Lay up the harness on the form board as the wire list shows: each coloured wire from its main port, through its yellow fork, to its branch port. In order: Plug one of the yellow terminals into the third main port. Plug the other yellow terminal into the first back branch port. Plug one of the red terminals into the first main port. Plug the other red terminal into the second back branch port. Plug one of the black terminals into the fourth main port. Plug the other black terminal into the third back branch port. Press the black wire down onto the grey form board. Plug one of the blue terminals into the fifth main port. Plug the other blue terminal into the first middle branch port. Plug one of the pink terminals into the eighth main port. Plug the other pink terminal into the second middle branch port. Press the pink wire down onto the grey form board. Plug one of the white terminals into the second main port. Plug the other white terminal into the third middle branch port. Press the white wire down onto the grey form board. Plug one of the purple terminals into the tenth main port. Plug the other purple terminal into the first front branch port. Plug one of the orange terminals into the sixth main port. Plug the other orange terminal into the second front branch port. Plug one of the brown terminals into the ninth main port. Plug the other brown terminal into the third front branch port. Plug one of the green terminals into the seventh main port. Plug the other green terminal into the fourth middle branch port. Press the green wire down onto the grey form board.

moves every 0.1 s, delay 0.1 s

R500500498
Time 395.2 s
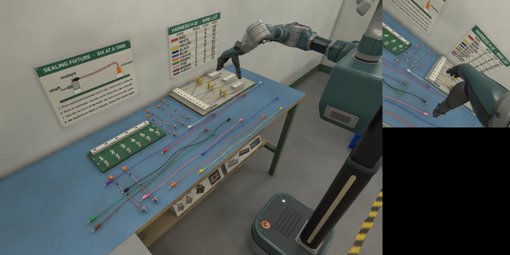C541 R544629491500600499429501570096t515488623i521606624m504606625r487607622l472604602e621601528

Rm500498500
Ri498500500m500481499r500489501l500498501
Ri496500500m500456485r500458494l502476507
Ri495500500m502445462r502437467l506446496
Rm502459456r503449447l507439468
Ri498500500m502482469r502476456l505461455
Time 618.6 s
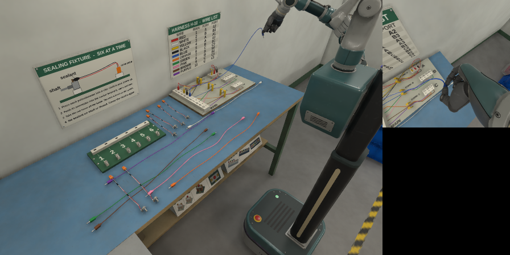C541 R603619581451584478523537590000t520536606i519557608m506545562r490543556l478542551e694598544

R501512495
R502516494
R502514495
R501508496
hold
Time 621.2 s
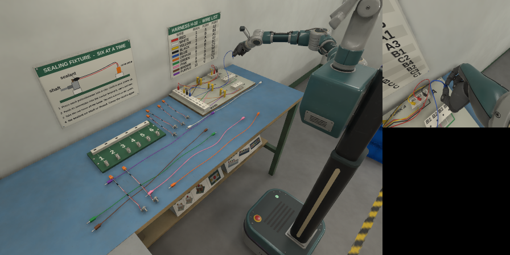C541 R569669615436576505517508598000t518537606i519557608m506545562r490543556l478542551e670617551

R482525449509499506500t502519488i504481486
R484530464t503521486i505479484
R487532478502500502500t503517489i504482487
R490529488t502513492i503486490m500500499r500501499l500501499
R493526490t501509495i502490494
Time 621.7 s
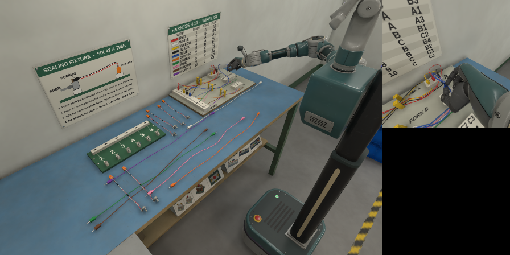C541 R560682597431571513516498599000t517537606i518557608m506545562r490543556l478542551e666627550

R496514494r500500499e493506499
R498505496r500499500l500500501
hold
hold
hold
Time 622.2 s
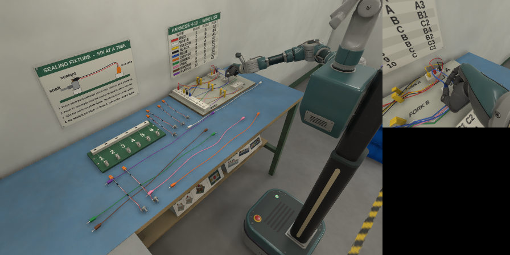C541 R559688595430571513516498599000t517537606i518557608m506545561r490543555l477542551e665629550

hold
hold
R501498500
Rm500500501
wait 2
R500504500
R500508501501501499500
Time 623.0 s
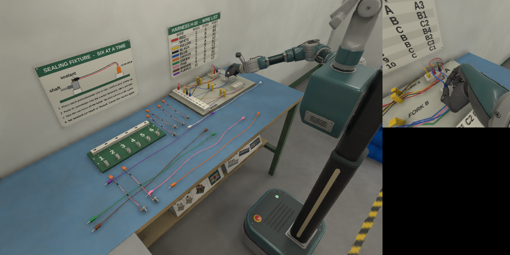C541 R559688595430571513516498599000t517536606i518557608m506545562r490543555l477542551e665629550

R500510500
R500507499
R500504498t502511494i503489493
Rt502513493i503487491
Rt502515491i502485489
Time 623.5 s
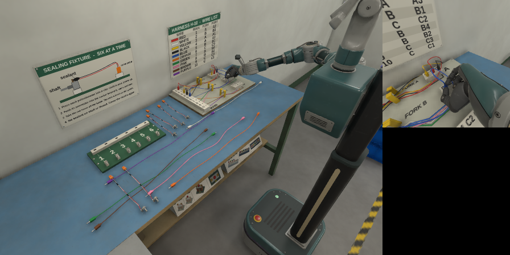C541 R559691596431571514517497599000t518536606i523556608m506545562r490543555l477542551e664631550

Rt501513493i498487492
Rt502515491i502485490
Rt503517489i504483488
R500501498t503516490i503484489
Rt503518489i504482488
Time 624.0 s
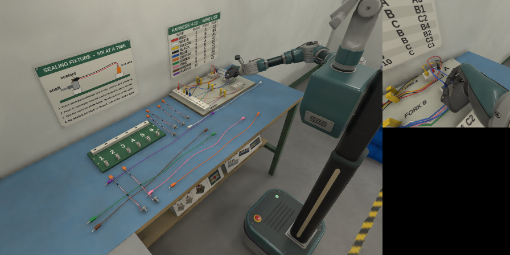C541 R559691596431571514517497599000t517536606i519557608m506545562r490543555l477542551e664631550

R500501498t503521487i504481486
R500500498t504522485i505479484
R500500497
R500500496
hold
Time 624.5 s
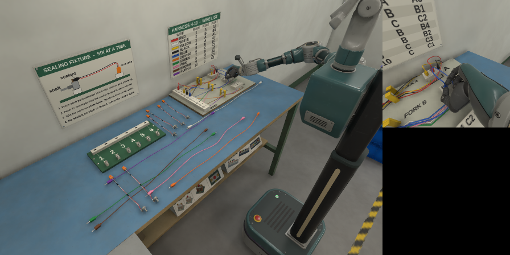C541 R559692596431571514517497599000t517536606i519557608m506545562r490543555l477542551e664631550

hold
hold
R500502498
R500504499
R500507499
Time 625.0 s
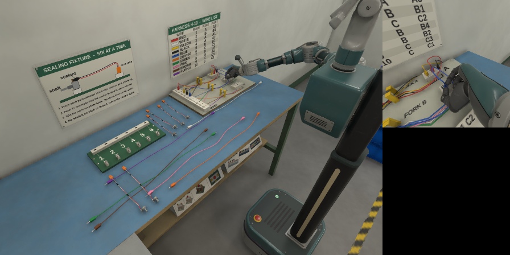C541 R559692596431571514517497599000t518536606i519557608m506545562r490543555l477542551e664631550

R500509499
R501511498500499500500
R500512498
R500509498500500500500
hold
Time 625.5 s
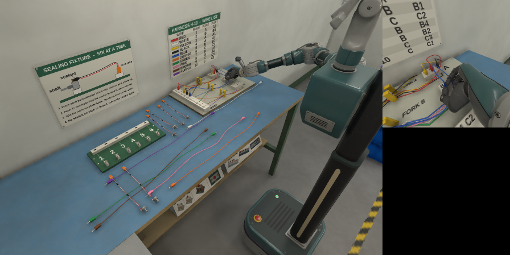C541 R559694596430570514516496599000t519536606i519557608m506545562r490543555l477542551e663633550

hold
R500504498t501517490i503484490
R500501498t500506497i501494497
R500500498t500499500i500501500e499495501
R501499498t500498500e500496501
R505492497t500498500i500502500
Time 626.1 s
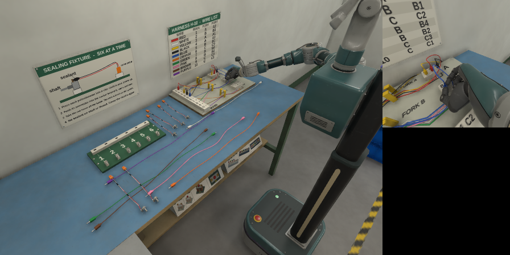C541 R559694596431571514516497599001t519536606i519557608m506545562r490543555l477542551e663631550

R509484497t500497500i500502500
R512477497t500497500i500504500
R512479497t499498500i499504500m500499504r500499502l501498502
R507486498t499498501m500499506r500498506l501497505
R502495498m500500506r500498504l501499503
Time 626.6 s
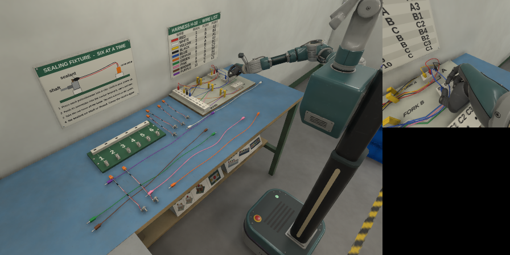C541 R564686595431571514517497599007t519532606i518562608m506545564r490542556l478541552e670628550

Rt499499501m500500506r500499507l501499505
Rm500500505l501499504
Rt499500500m500499504r500499505
R501492498m500499503r500500502l500500502
R502478497r500500501
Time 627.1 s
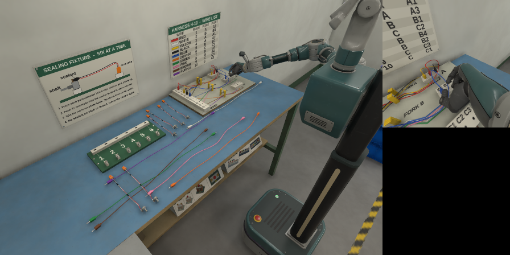C541 R564686595431571514516497599008t518531607i518563608m506544573r490540565l479539558e670627550

R500462492t500499500i500501500m500500501r500500501l500500501e505480502
R496452483500498498500
R486458471500496495500
R474475458500495492500
R464492449500494490500e463491502
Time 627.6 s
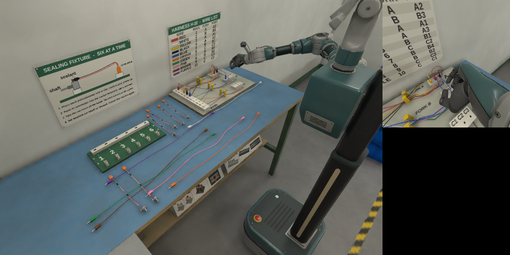C541 R561668587433574512513496599009t517530606i518564608m506543574r490540566l478539559e668618551

R460500446500493490500e455492500
R461501446500492490500
R463501446500492490500
R463501446500493490500e449495491
R462502446500493490500e447493488
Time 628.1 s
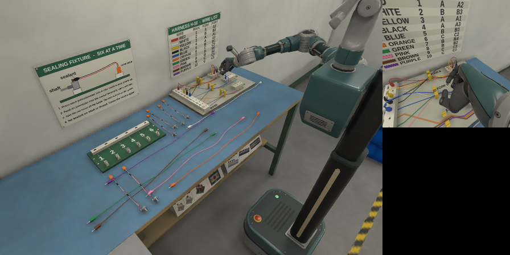C541 R542668561446584503500496600009t518530606i518564608m506543574r490540566l478539559e645615550

R461501447500493490500
R462501446499493490500
R462501446499493490500
R463502446500493490500
R465501449500493490500
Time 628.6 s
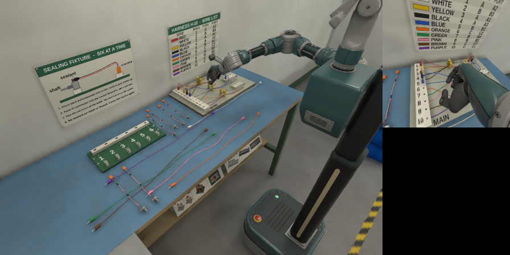C541 R522669534462592497487498599009t517530606i518564608m506543574r490540566l478539559e618614539

R469501455500494491500
R478501468500496494500
R489500484
hold
R501499500
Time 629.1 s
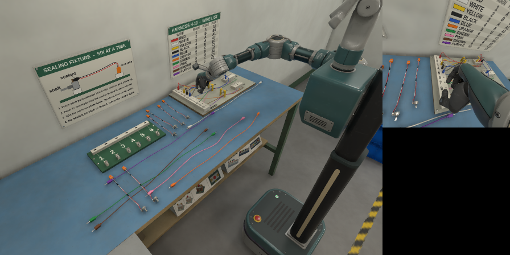C541 R511670518473596494480500598009t517530606i518564608m506543574r490540566l478539559e605615529

hold
B500500501
B499503507
B499509519
B498517534
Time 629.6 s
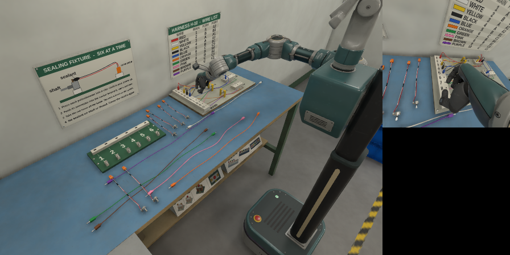C541 R510670517472596494479501598009t517530606i518564608m506543574r490540566l478539559e603615528

B497523548
B495529560
B494533569
B494536576
B493537580
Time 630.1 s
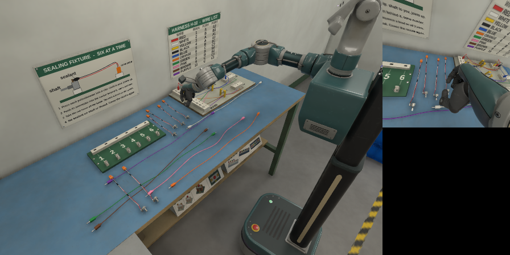C541 R487670479474596488460500592009t518530606i518564608m506543574r490540566l478539559e574615505

R501500499 B493538581
B493537578
B494535573
B494531566
B495527557
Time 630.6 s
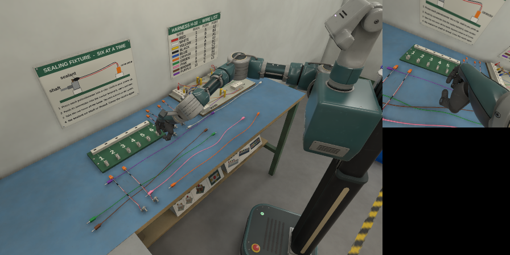C541 R469670419478596482437500578009t518530606i518564608m506543574r490540566l478539559e546615469

B497521545
B498514531
B499507516
hold
hold
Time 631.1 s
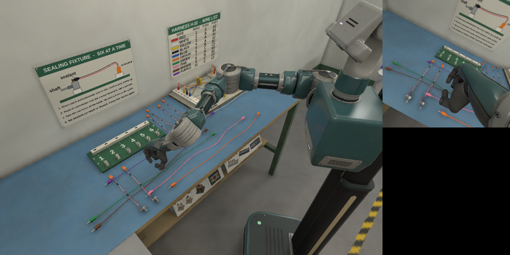C541 R466670391481596480428500570009t518530606i518564608m506543574r490540566l478539559e538615454

hold
hold
hold
R502512499
R502525501
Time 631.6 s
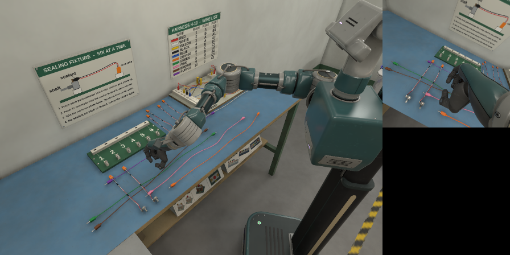C541 R467670392481596480428500570009t517530606i518564608m506543574r490540566l478539559e538616454

R503540502
R503546502e501525497
R503544501500499500500e502522498
R502534500e501517496
R502518500
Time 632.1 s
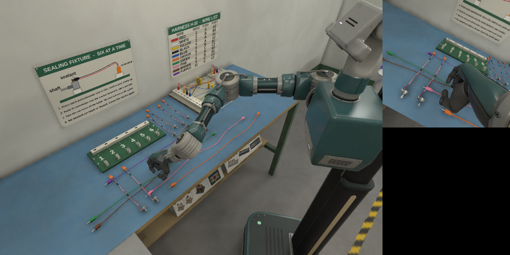C541 R468690393481596479428501569009t518530606i518564608m506543574r490540566l478539559e539626453

R502507500
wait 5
R501500500
hold
hold
hold
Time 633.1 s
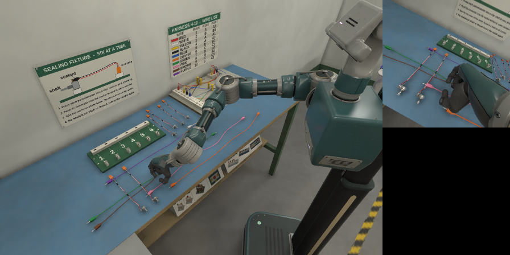C541 R468694393481596479428500569009t518530606i518564608m506543574r490540566l478539559e539627453

R496508494495500504500i500499500
R491518489490500509500
R489526487488500511500t500501500
R491525488488500511500
R495521492492500507500
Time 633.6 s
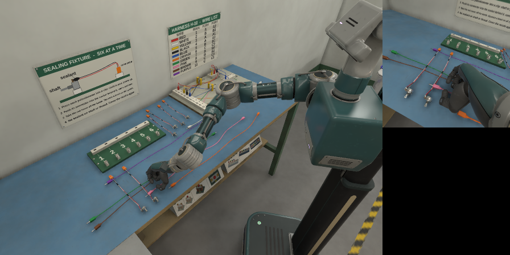C541 R463702389469589466428501569008t518531606i518563608m506543574r490540566l478539559e541636453

R499516496e502510496
R500509498
R501504499500500501500
hold
hold
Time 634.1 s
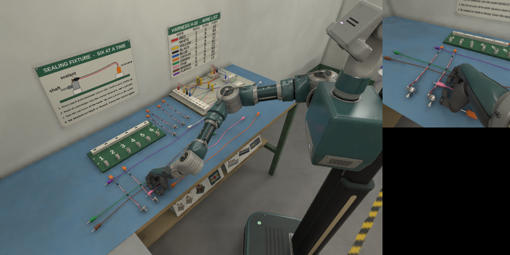C541 R462706388466586463428500569007t518531606i518563608m506543574r490540566l478539559e542639453

R501500499t500502500i500497500
R501499499t500504500i500495500
hold
R501499499t500503500i501495500
Ri501495500
Rt500502500i501495500
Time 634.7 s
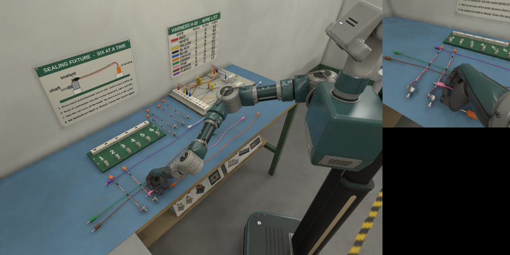C541 R462706388466587464428501569000t518536606i519557608m506543574r490540566l478539559e541639453

Rt500502500i500495500
Rt500503500i500496500
Ri500499500
Rt500501499i501498499
Rt500503497i501495497m500500498r500500498l500500499
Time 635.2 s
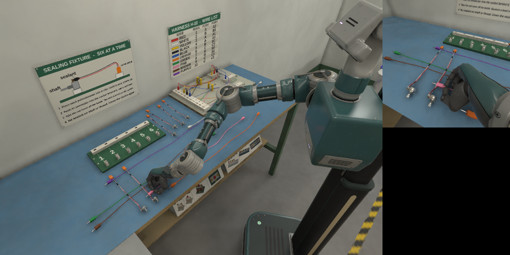C541 R462705388466587464428501569000t518537607i519554609m506543574r490540566l478539559e541639453

R503499502t500506497i501492496m500500497r500500497l501500497
R508499507t501506497m500500497
R512499511m500500497r500500497l501501497
R513500513t501507496m500500497r500500497l501501497
R511500510t500506497i501495496m500500498r500500498l500500499
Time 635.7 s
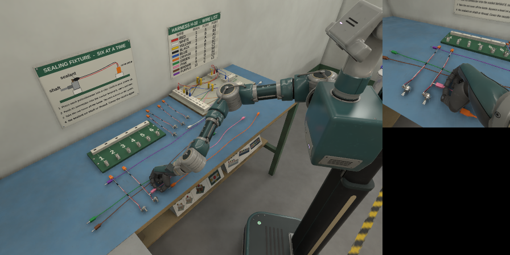C541 R466705392466587464428500569000t517537607i519552609m506544570r490540562l479540555e543639458

Rt500501499i500501498m500500501r500500501l501500501
Rt500496500i499508499m500500502r500501503l500499503
Rt500494502i499510500m500500502r500500504l500499503
R499500498t500494501i499509501m500500502r500500502l500500502
R497499496t500497500m500500502r500500502l500500502
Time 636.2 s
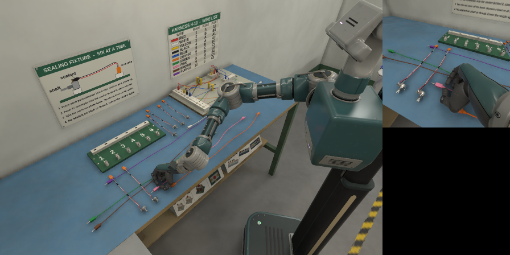C541 R467705393466587464428501569006t517532607i518561608m507543571r490540565l479539558e544639460

R496499493m500500502
R496500492m500500502
R497500494
Re498497496
hold
